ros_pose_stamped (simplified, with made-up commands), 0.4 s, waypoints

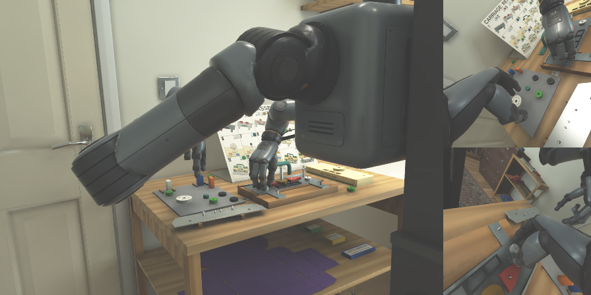R 480 -51 46, -1 4 -100, -40 92 4, 28, tips 17 25 124, 26 69 124, 6 69 124, -13 40 66. L 501 165 124, 1 0 -100, -86 51 -1, 45, tips 16 -16 124, 26 -77 125, 6 -78 125, -13 -40 66. Base. Camera -366 546 356, 87 -46 -18, -47 -88 -4
right_pose: {position: {x: 0.4804, y: -0.0510, z: 0.0458}, orientation: {x: -0.202, y: 0.979, z: 0.021, w: 0.001}}
right_gripper: {position: 0.0276}
right_thumb: {thumb_x: 0.0169, thumb_y: 0.0247, thumb_z: 0.1240}
right_index: {index_x: 0.0255, index_y: 0.0688, index_z: 0.1243}
right_middle: {middle_x: 0.0056, middle_y: 0.0689, middle_z: 0.1245}
right_ring: {ring_x: -0.0131, ring_y: 0.0402, ring_z: 0.0664}
left_pose: {position: {x: 0.5011, y: 0.1646, z: 0.1242}, orientation: {x: -0.495, y: 0.869, z: -0.004, w: 0.002}}
left_gripper: {position: 0.0454}
left_thumb: {thumb_x: 0.0165, thumb_y: -0.0156, thumb_z: 0.1236}
left_index: {index_x: 0.0263, index_y: -0.0774, index_z: 0.1245}
left_middle: {middle_x: 0.0056, middle_y: -0.0775, middle_z: 0.1248}
left_ring: {ring_x: -0.0131, ring_y: -0.0401, ring_z: 0.0663}
base: {forward: 0.0000, left: 0.0000, turn_left: 0.000}

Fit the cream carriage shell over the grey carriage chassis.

right_pose: {position: {x: 0.4806, y: -0.0509, z: 0.0604}, orientation: {x: -0.202, y: 0.979, z: 0.020, w: 0.000}}
right_gripper: {position: 0.0275}
right_thumb: {thumb_x: 0.0166, thumb_y: 0.0245, thumb_z: 0.1241}
right_index: {index_x: 0.0253, index_y: 0.0693, index_z: 0.1245}
right_middle: {middle_x: 0.0056, middle_y: 0.0688, middle_z: 0.1245}
right_ring: {ring_x: -0.0131, ring_y: 0.0402, ring_z: 0.0667}
left_pose: {position: {x: 0.5011, y: 0.1645, z: 0.1242}, orientation: {x: -0.495, y: 0.869, z: -0.004, w: 0.002}}
left_thumb: {thumb_x: 0.0166, thumb_y: -0.0156, thumb_z: 0.1236}
left_index: {index_x: 0.0265, index_y: -0.0773, index_z: 0.1245}
left_middle: {middle_x: 0.0056, middle_y: -0.0774, middle_z: 0.1247}
left_ring: {ring_x: -0.0131, ring_y: -0.0402, ring_z: 0.0664}
